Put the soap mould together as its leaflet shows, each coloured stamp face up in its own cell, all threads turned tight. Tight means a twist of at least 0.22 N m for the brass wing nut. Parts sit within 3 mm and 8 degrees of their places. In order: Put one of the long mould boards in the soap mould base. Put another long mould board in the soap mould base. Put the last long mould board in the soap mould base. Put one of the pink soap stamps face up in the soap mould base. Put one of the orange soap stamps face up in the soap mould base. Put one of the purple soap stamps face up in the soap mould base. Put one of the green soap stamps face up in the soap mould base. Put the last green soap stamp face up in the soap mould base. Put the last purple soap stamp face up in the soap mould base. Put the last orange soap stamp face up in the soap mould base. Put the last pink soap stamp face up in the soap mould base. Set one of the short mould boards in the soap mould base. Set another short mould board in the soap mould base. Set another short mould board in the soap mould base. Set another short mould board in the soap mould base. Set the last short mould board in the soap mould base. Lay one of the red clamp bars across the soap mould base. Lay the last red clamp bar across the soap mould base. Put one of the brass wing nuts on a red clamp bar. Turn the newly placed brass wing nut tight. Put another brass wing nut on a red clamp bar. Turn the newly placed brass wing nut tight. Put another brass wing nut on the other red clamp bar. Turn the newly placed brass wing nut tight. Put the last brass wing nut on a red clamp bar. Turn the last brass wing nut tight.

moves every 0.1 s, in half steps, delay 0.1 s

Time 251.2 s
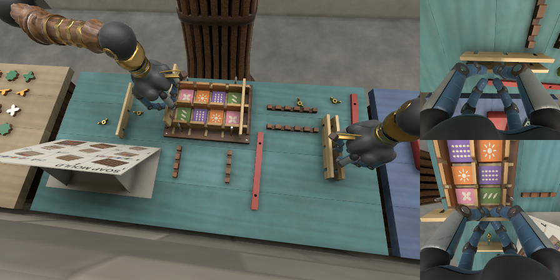C570 R451661345515599499421511440012t500484678i515499677m499516677r483502677e349604397 L600675296500600500437500578026t500523679i523500678m500477679r477500679e647547370

R502498502502502512500t498508495
R498498502500502506500t498508496
R498500504500500502500t498508496
Rt498508496
R498498502t498508495
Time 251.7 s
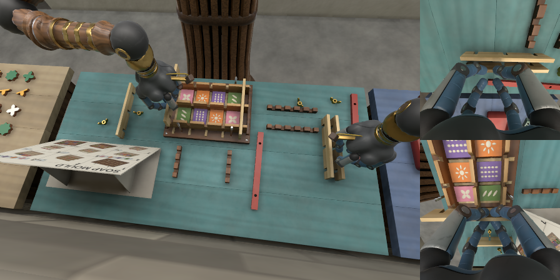C570 R452661345507600501420506441012t500484678i515499677m499516677r483502677e353603389 L600675296500600500437500578026t500523679i523500678m500477679r477500679e647547370

Rt498508495
Rt498508495
R498500502t498508496
R498512504502500500500t498508496
R498524504t498508496
R498524502t498508495
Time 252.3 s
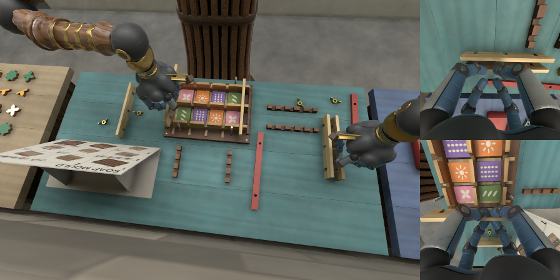C570 R452663345507600501420506441013t500484678i515499677m499516677r483502677e353603389 L600675296500600500437500578026t500523679i523500678m500477679r477500679e647547370

R498518502t498508495e500500500
R498520502t498508495
R498526502t498508496
R498530504t498508496
R498532504t498508496
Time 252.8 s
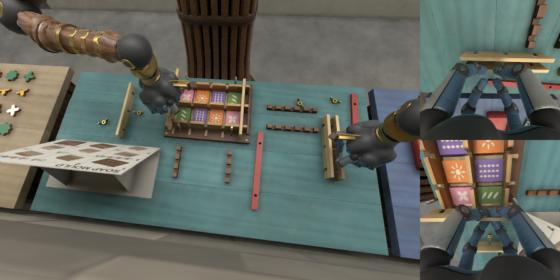C570 R452670345507600502420506441012t500484677i515499677m499516677r483502677e354605390 L600675296500600500437500578026t500523679i523500678m500477679r477500679e647547370

R498530502t498508495
R498528502t498508495
R496520502t498508496
R496512502t498508496
R498506502t498508496
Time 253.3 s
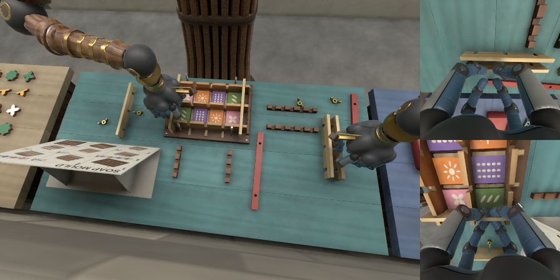C570 R452678345507600501420506441012t500484677i515499677m499516677r483502677e355608393 L600675296500600500437500578026t500523679i523500678m500477679r477500679e647547370

Rt498508495
Rt498509495
Rt498508495
R498498502t498508496
Rt498508496
Rt498508496
Rt498509495
Rt498508495i491506495m506490494r511494494
R498500502t499504498i496504498m504495498r505496498 L498502502500502500500
Rt500499500i500501500m501500500r500499500 L498512502
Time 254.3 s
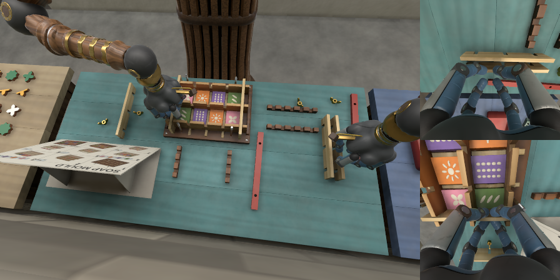C570 R452678345507600501420506441012t500484678i515499677m499516677r483502677e355608393 L600675296500600500437500578026t500523679i523500678m500477679r477500679e647547370

R496502504t500499500i501500500m500501500r499500500 L498522502
Rt500498500i502501500m501502500r498500500 L498530500
Rt500498500i502501500m501503500r497499500 L498528502
R498500502t500497500i503501500m501504500r496499500 L498520502
Ri503501500 L498508502500500498500
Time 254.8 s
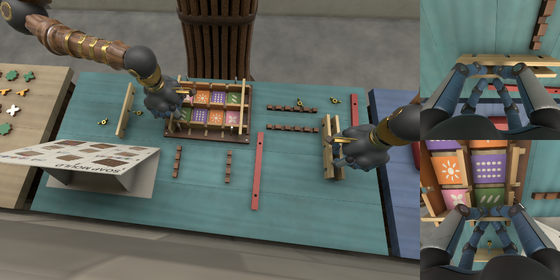C570 R451679345507600501420506441017t500481678i518497678m499518677r481502677e355608393 L600682296499600500438499578026t500523679i523500678m500477679r477500679e646552369

Rt500498500i503501500m500501500r499500500
Ri501501500
Rr501500500 L498498502
Ri501500500
hold
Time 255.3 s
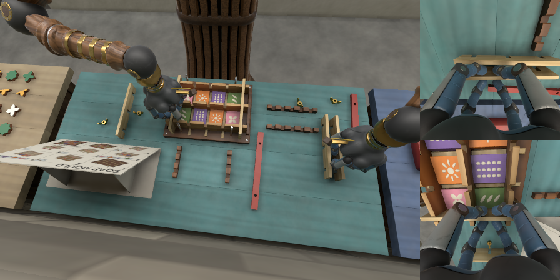C570 R451679345507600502420506441022t500478678i521499678m499520677r479502677e355608393 L600683296500600500438500578026t500523679i523500678m500477679r477500679e646553369

Ri501500500m500501500r499500500
R500500502t500499500
Rm500501501
hold
Ri501501501
hold
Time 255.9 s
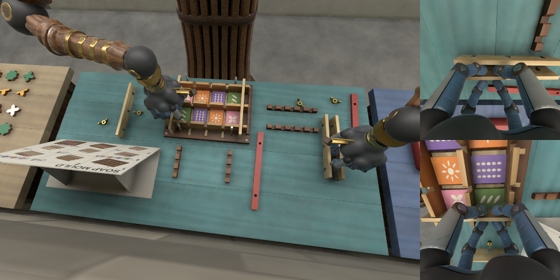C570 R452679345507600502420506441025t500477678i521499678m499522678r479502677e355608393 L600683296500600500438500578026t500523679i523500678m500477679r477500679e646553369

R498496502t500498500i504501501m500503500r497499501 Lt500496500i498500501m500504500r504500500
R498484502t500497500i505501501m501503500 Lt500494500i496500501m500505500r506500500
R498472502m501503500r496499501 Li495500500m500505500
R494462502i502500500m501502501 Lt500494499i494500499m500506499r507500499
R484456502500498500500 Lt500500499i494500499m500501499r501500499
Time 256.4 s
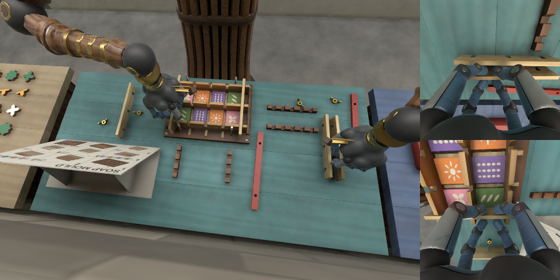C570 R452675345507600501420506441030t500475678i526500679m500524678r476501678e355607393 L600683296500600500438500578019t500519680i520500679m500480679r481500680e646553369

R462462501t500500501e474472506 Lt500498499i499500499m501502499r503501498
R436474499500500502500e460466523 Lt500494497i494499496m501508496r509501495
R410482499500500504500e451462541 Lt500490495i490499493m501513493r515501492
R392490500500498504500e445458555 Lt500488494i486499492m501516491r517501491
R384496498500496504500e445456563 Lr516503491
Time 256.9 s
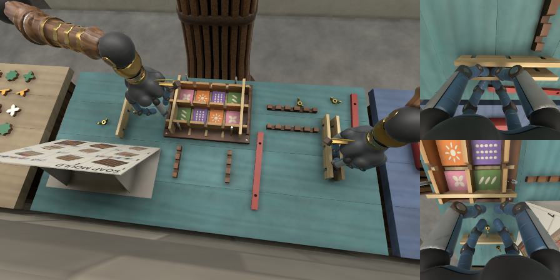C570 R438667344505600501420505440031t500474679i526500679m500525679r474501678e345600398 L600683296500600500438500578014t500516679i516501678m499483679r483498679e646553369

R382502498500498504500e451458563 Lt500491495i489497494m503513493
R386510498500498506500e457462561 Li490496495r515506492
R396518500e469470554
R418528499498500504500e481482542
R442534501498500504500 Li490495495r515507492
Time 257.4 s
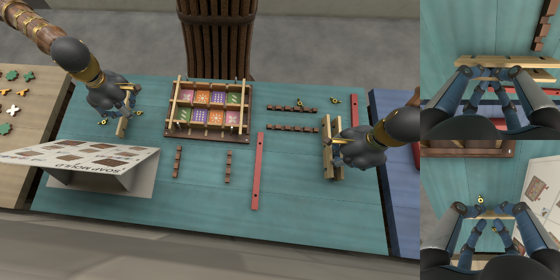C570 R407668343502600501422502438031t500474679i526500679m500525679r474501678e332589417 L600683296500600500438500578011t500515678i514502677m498484678r484497678e646553369

R470532502
R488522500 L500496502
R498512500 L500484502i491494495m504513493r515508492e500488498
L498470502e500478496
R500498504 L496454504e504470502
